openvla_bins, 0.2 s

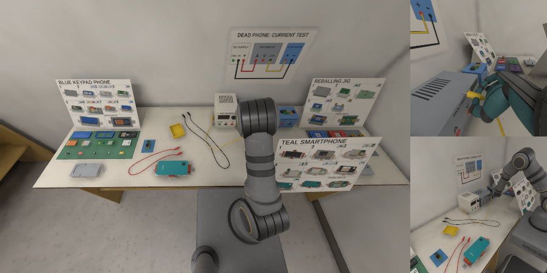R 306 -97 812, 3 -26 96, 100 -1 -3, 2, tips 14 28 90, 17 47 92, 5 38 52. Base. Camera 737, 0 -57 -82

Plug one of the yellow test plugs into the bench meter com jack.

151 149 145 126 127 132 0 128 128 128 128 128 128 128 128 128 128 128 128
